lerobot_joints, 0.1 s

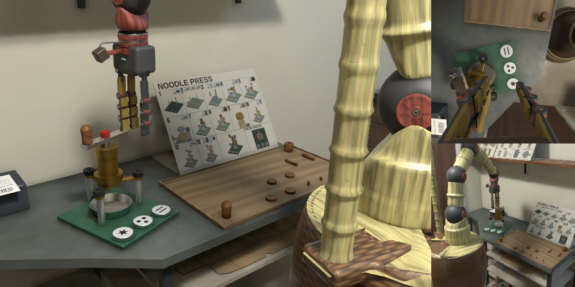R joints -35 12 28 88 0 51 104, 509 334 1059, 1 1 -100, -93 -36 -1, 46. Torso joints 264. Base. Camera -429 566 1372, 85 -39 -35, -41 -91 1
{"j1.pos": -34.8, "j2.pos": 12.1, "j3.pos": 27.6, "j4.pos": 87.9, "j5.pos": 0.1, "j6.pos": 51.4, "j7.pos": 103.6, "grip.pos": 35, "t1.pos": 264.0, "forward.pos": 0.0, "left.pos": 0.0, "turn_left.pos": 0.0}

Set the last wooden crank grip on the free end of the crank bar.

{"j1.pos": -31.2, "j2.pos": 8.3, "j3.pos": 31.6, "j4.pos": 94.8, "j5.pos": -0.1, "j6.pos": 44.9, "j7.pos": 100.0, "grip.pos": 35, "t1.pos": 264.0, "forward.pos": -0.1, "left.pos": 0.0, "turn_left.pos": 0.0}
